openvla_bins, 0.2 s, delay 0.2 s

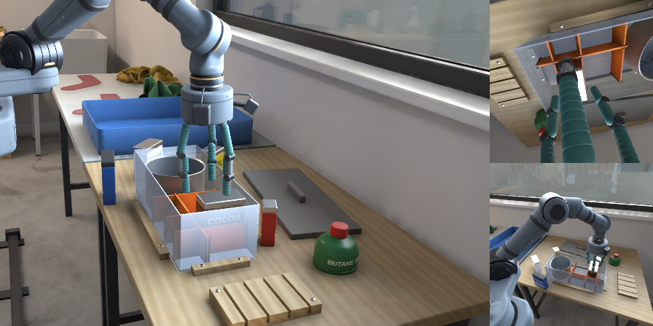R -75 42 1073, -1 93 36, -81 -22 54, 79. Base. Camera 554, 5 -94 -34

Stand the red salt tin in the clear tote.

135 126 130 128 94 113 157 128 128 128
